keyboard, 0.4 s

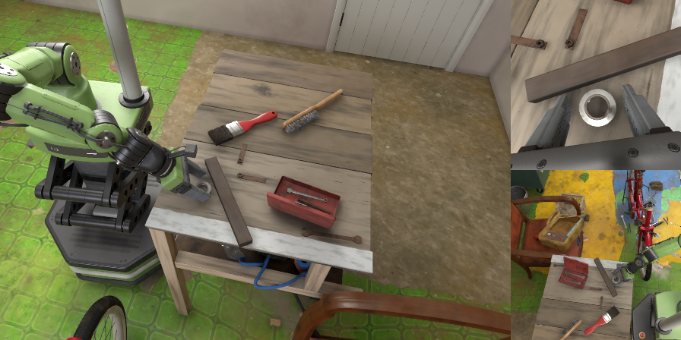R -95 774 557, 61 78 14, 22 0 -97, 66. Camera 804, 4 78 62, 100 -6 0

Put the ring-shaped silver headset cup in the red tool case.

> f8 x40
